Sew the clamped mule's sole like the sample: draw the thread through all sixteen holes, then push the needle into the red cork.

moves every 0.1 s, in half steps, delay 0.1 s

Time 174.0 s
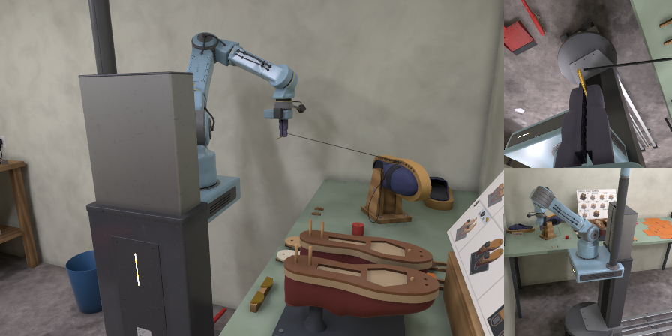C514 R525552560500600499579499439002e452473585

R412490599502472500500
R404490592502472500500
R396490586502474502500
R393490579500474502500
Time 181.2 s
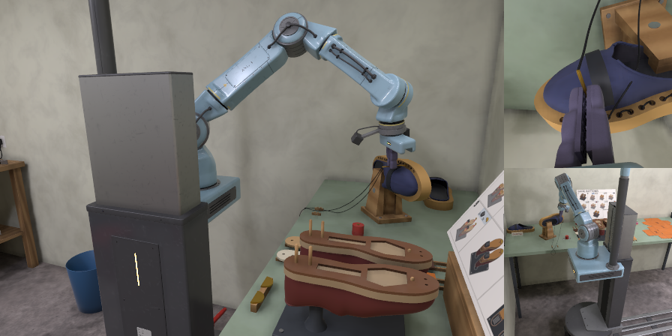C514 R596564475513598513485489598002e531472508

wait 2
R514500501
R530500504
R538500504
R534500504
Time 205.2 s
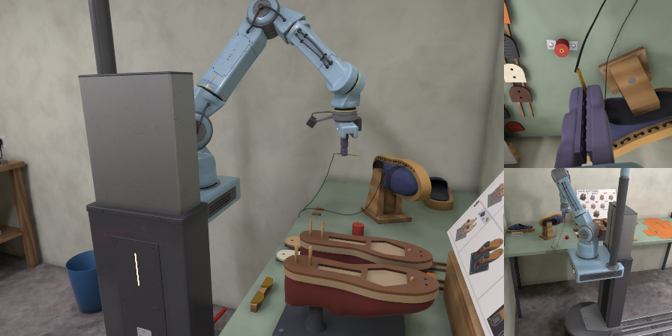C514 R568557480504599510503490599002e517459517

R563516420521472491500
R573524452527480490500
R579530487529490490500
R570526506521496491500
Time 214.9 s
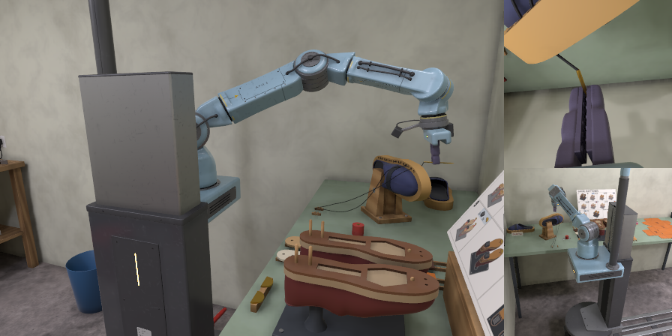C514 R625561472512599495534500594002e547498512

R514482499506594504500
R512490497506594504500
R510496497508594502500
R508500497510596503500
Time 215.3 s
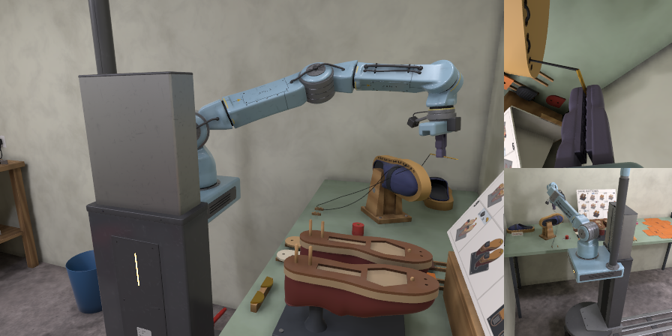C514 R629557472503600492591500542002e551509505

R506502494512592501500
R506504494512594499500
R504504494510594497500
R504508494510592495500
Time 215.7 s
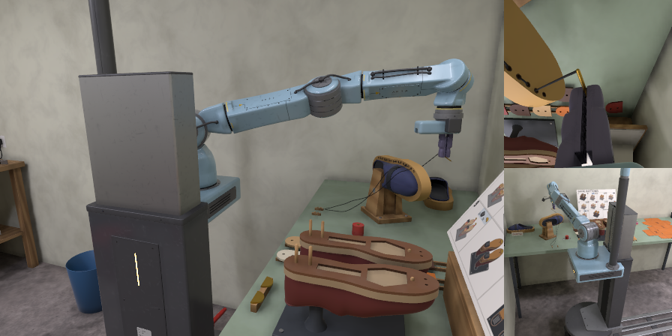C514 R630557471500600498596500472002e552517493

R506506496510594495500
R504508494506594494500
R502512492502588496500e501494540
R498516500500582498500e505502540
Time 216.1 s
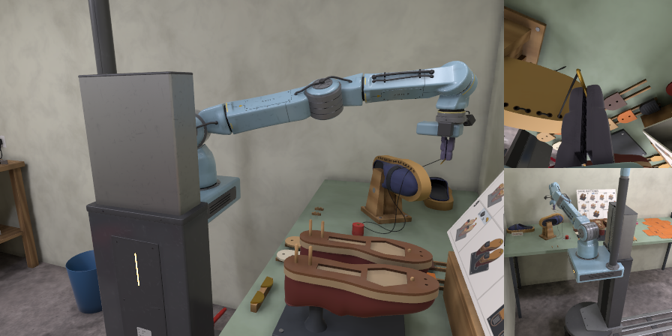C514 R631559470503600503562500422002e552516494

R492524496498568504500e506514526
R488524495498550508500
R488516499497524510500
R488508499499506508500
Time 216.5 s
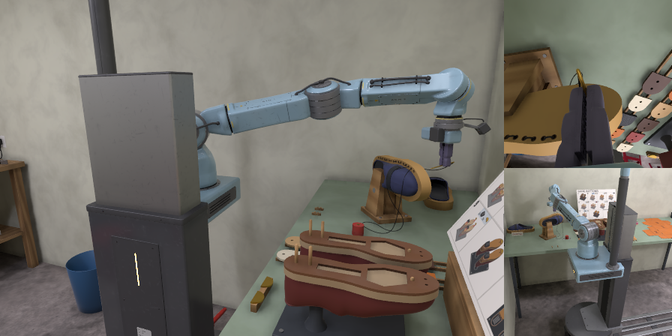C514 R630563469502600500516499401002e553518500

hold
R498500500500500502500
hold
hold
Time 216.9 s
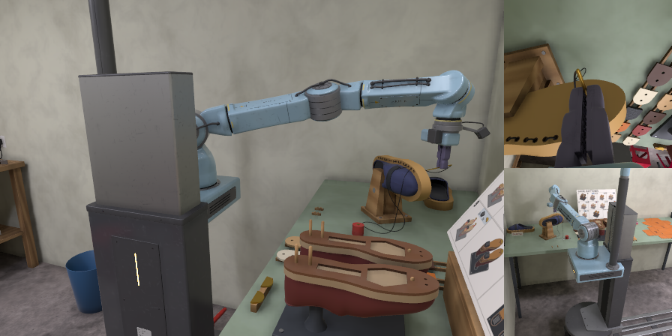C514 R628564469498600499513500401002e554519499

hold
R496500500500500498500
R488500497500500496500
R484500497
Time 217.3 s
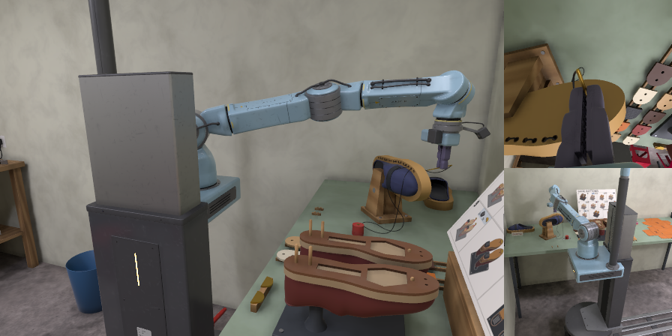C514 R628564469499600499513499401002e553518501

R486500497
R492500498
R496500502
hold
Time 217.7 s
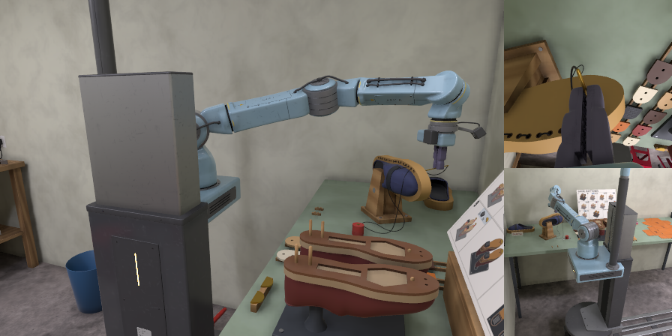C514 R625564469500600499513499401002e553516507

hold
R486504497499500512500
R472508494499500522500
R466510494499500522500
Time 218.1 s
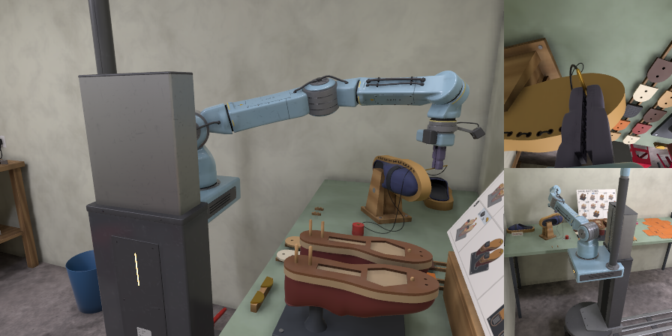C514 R624564469497600499513500401002e553516507

R466506498497500516500
R476502498497500510500
R488500499
hold
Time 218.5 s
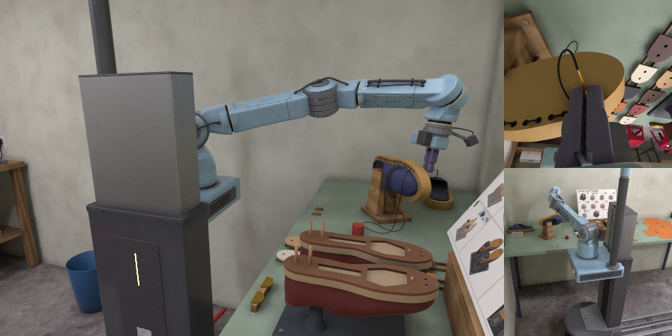C514 R617566468484599497513499401002e553517507

R500500500500500498510
R500500500500500498506
hold
hold
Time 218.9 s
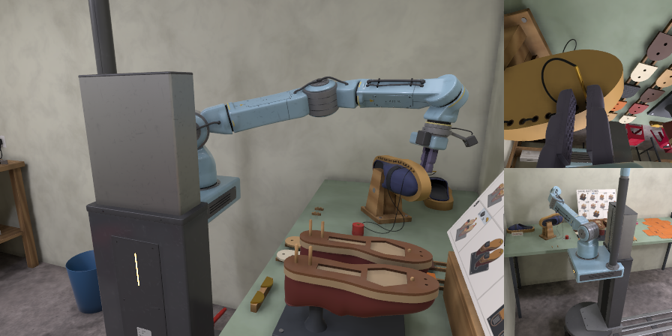C514 R617566467485599497513499401015e553516508

R500496500
R504480496500500496500
R502464492504500492500
R479468491518502493500
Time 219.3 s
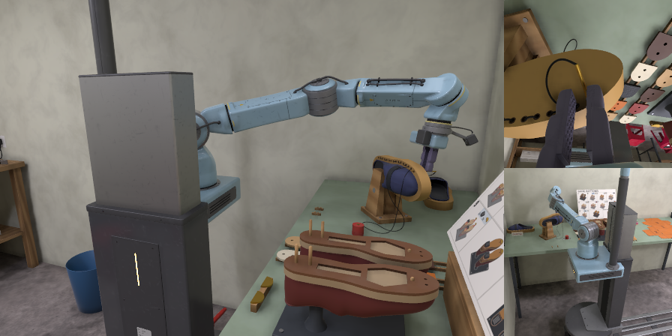C514 R617564467486599498513499401012e553515508

R452486491532504494500
R438498492538504498500
R438506494540502503500
R466524496530502504500
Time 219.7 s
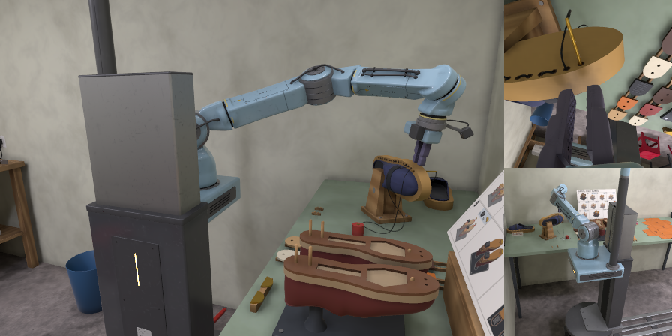C514 R609560466490598518511519402012e550506507

R492538499520502505500
R504530502
R502510500502500500500
hold
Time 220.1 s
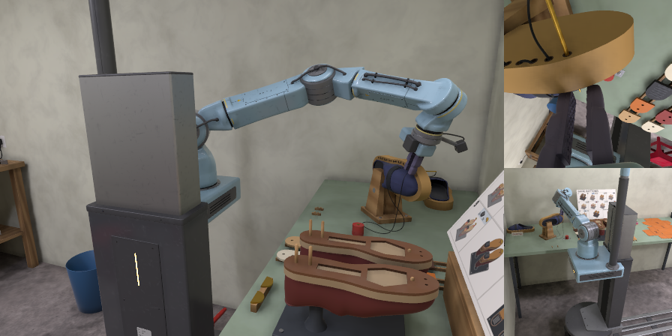C514 R605566465488593534509535407012e551507502

hold
hold
hold
R502500504
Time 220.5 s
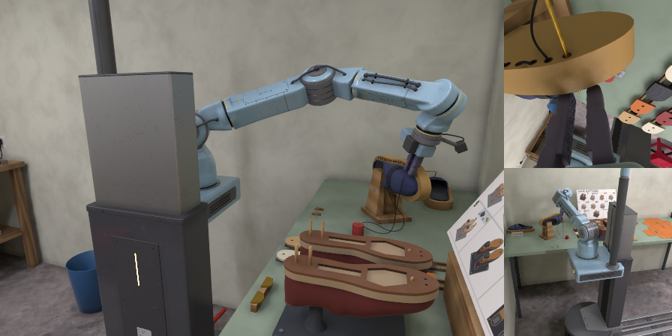C514 R605566465488593534509535407012e551507502

R504500506500500500488
hold
hold
hold
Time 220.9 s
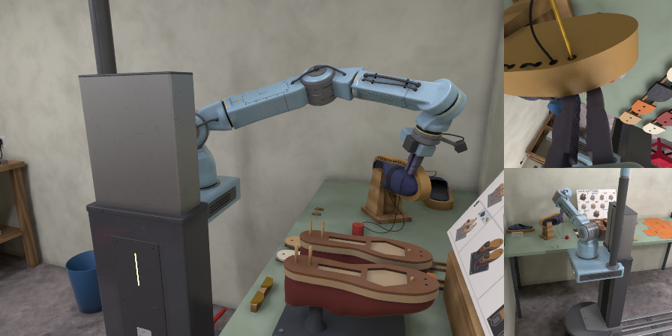C514 R605566466488593534509535407003e551507503

hold
hold
R498500500
R486500499
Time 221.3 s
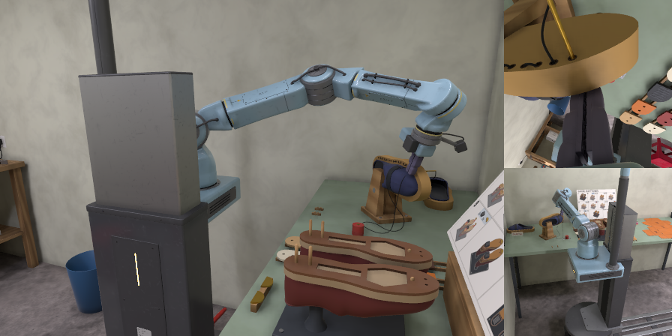C514 R605566466488593534509535407001e551507503

R470502496
R454502495
R446504493
R458506495
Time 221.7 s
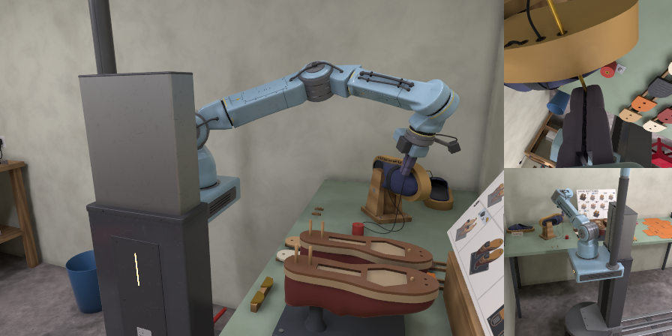C514 R599566466488593534509535407001e550503506

R476508497
hold
R498500500500500500510
R500500500500500500506
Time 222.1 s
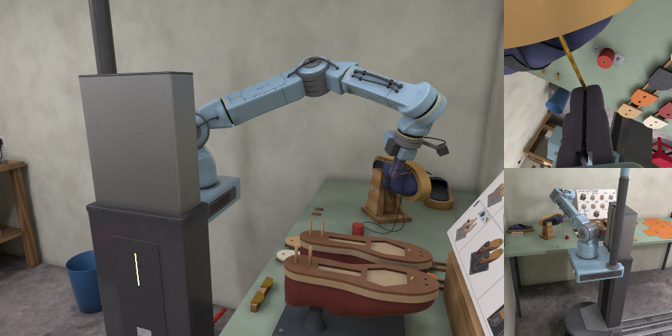C514 R593567465488593534509535407001e549501509

hold
hold
R502500500
R512496499500500498500
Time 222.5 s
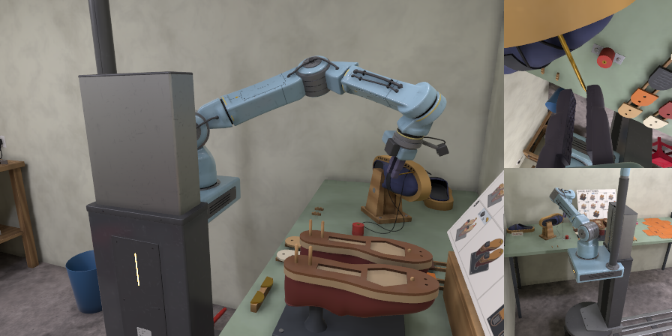C514 R593567465488593534509535407012e549501509

R526492500500500496500
R544494503500500494500
R554498505500500494500
R542502507502500494500e509526487
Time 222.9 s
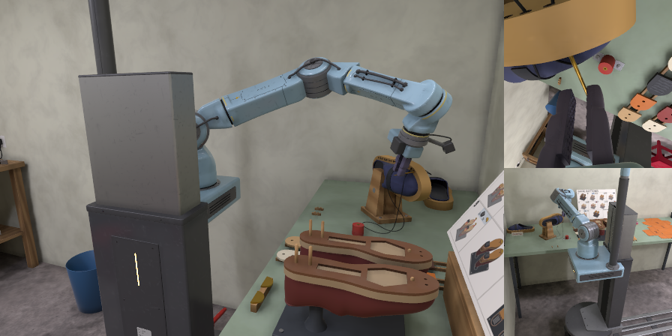C514 R599566465491594534510535407012e549502507

R526502508
R512500505
hold
R500500500
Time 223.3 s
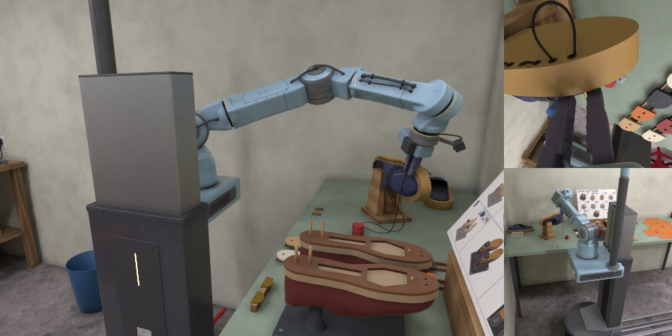C514 R605566466493594535511535407012e550506505

hold
hold
hold
hold
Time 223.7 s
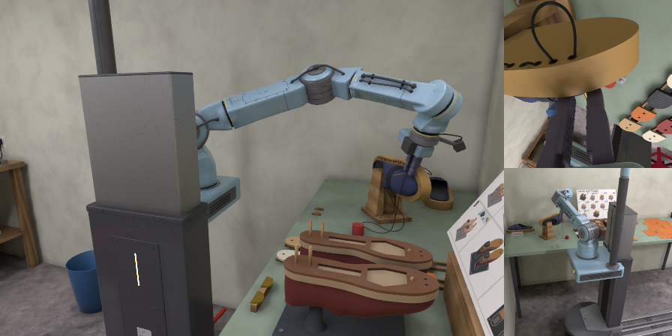C514 R605566466493594535511535407012e551506505

R500500500500500500488
hold
hold
hold
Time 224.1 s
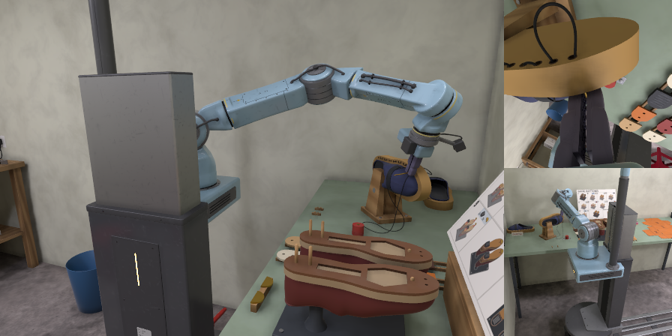C514 R605566466493594535511535407002e550506505

hold
hold
R498500498498500504500
R492498498497500512500
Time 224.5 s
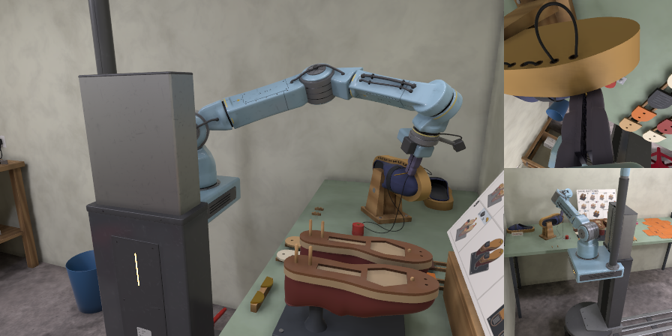C514 R605566467493594535511535407002e550506505

R482498495497502518500
R470498494499502516500
R454496493493498510500
R440490490486494501500
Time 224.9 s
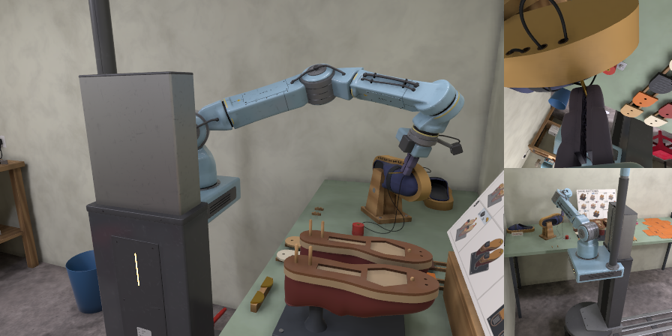C514 R600566466483593533507535407002e551506504

R432484500480490493500
R425482515477486489500
R420482535477482489500
R424486567483478491500
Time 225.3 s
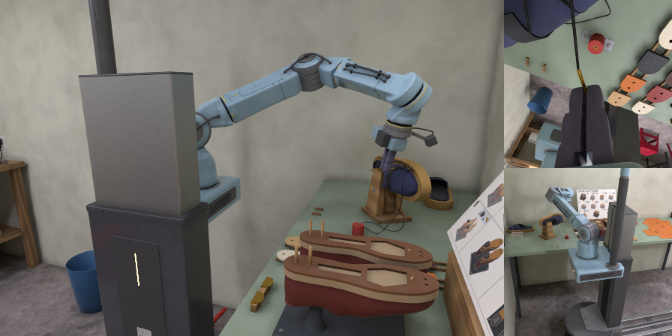C514 R585563467487598518517520403002e546497519

R430488594489476491500e442462625
R435490606492478494500
R435490608494478494500
R435492606494476494500
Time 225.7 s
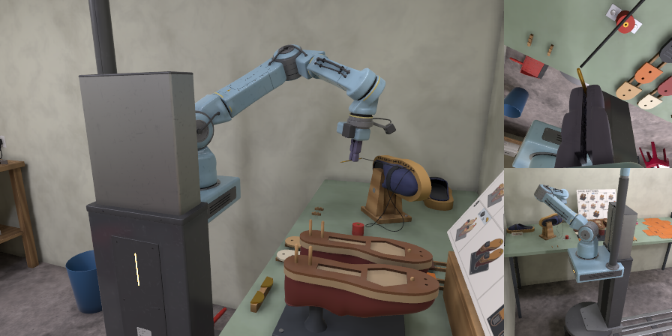C514 R571560487492599507534510406002e534488546

R435492608494476494500
R435492612495476492500
R437490608495478492500e390488591
R435490610496476496500e387492583
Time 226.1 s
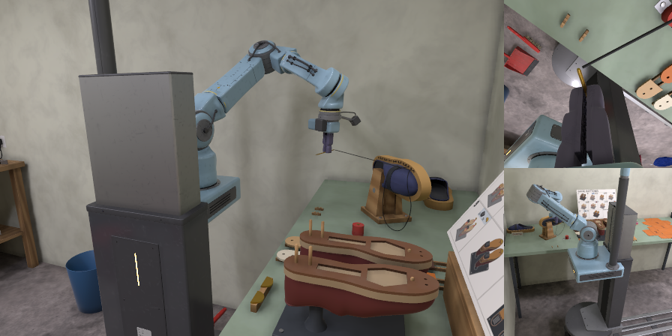C514 R557558509498600501550502413002e513482568

R433492616498474498500
R428492618502474500500
R433492616502476502500
R433490616502476502500
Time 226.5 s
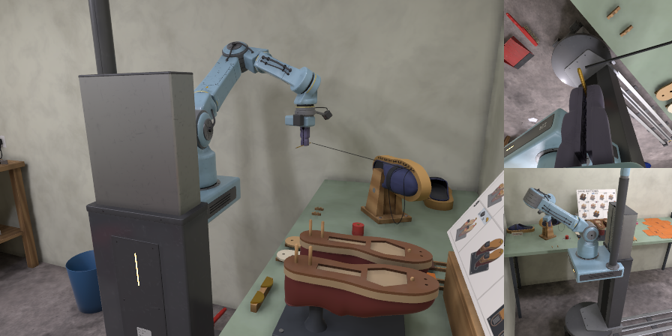C514 R543556532501600499563499423002e488480583

R433490616502474502500
R433490612502474502500
R429492612502476502500
R421492609502476500500
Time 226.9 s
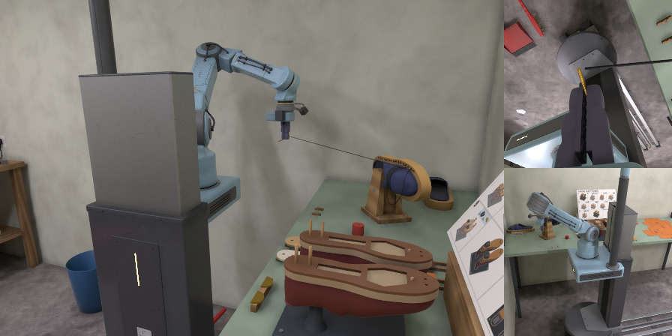C514 R529554555500600499576499435002e462480590

R415490603502476500500
R412490601502476502500e382510489
R412492599502476502500e391514483
R412492597502476502500e399512478
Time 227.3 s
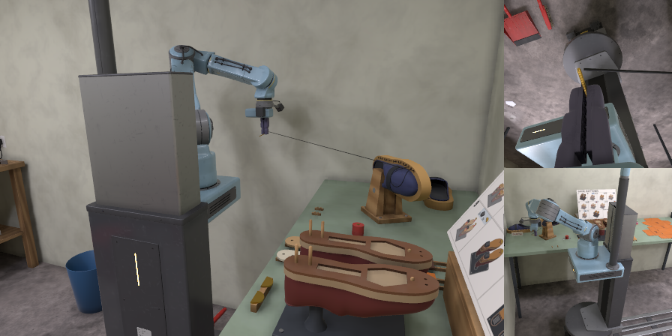C514 R509552578501600499587499450002e429483589

R416490591502476502500e413510475
R427492578502480502500
R440494566502484502500
R459496548500488500500
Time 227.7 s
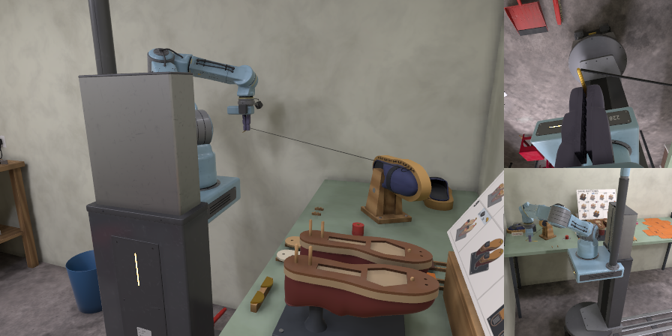C514 R494551593500600499593500462002e416485585

R472498532500492500500
R485498515
R496498506
R500500502
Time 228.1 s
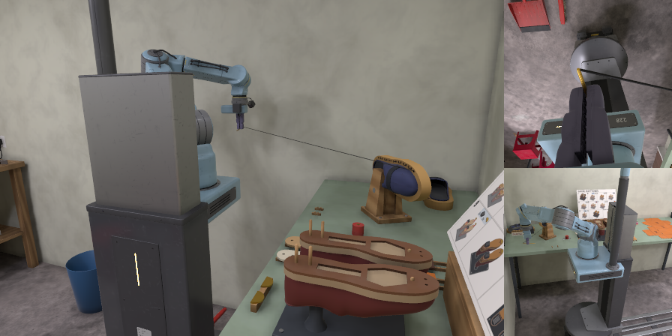C514 R489550599500600499594500466002e410486583

hold
hold
Re506486494
Re513466483
Re518452475
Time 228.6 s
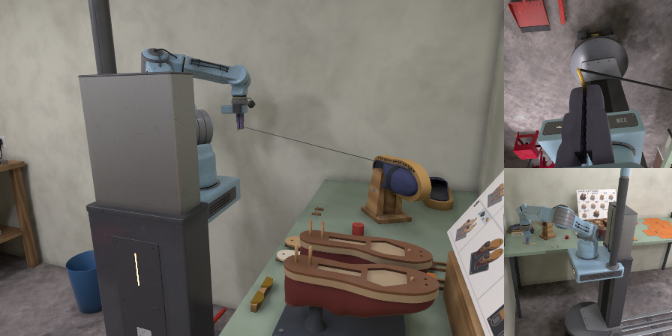C514 R489550599500600499594500466002e410485582

Re522448471
Re524450471
Re528450470
Re530452468
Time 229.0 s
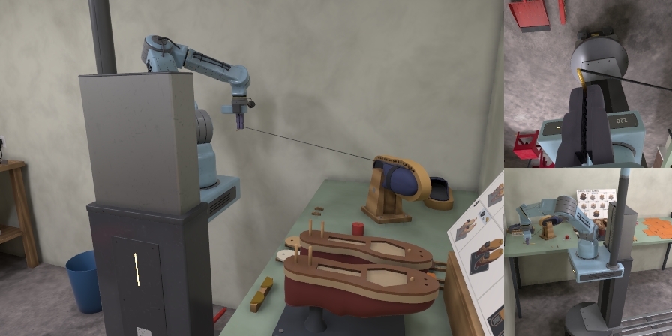C514 R489550599500600499594500466002e414475577

Re532454468
Re534456470
R504500498e532464476
R517504485500506500500e527480490
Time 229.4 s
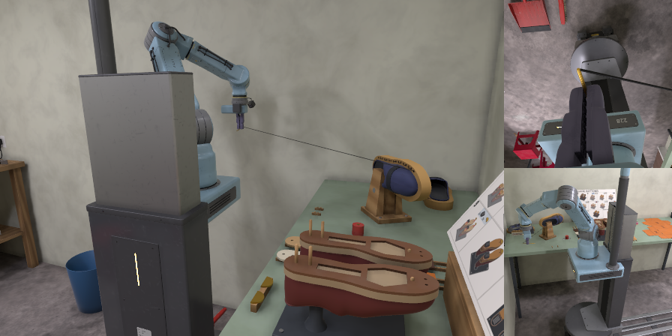C514 R489551598500600499594500466002e422463569

R530508470500514500500e526492502
R545510455500520500500e531498510
R560514440500524500500e543500517
R573520426500530500500e559502524
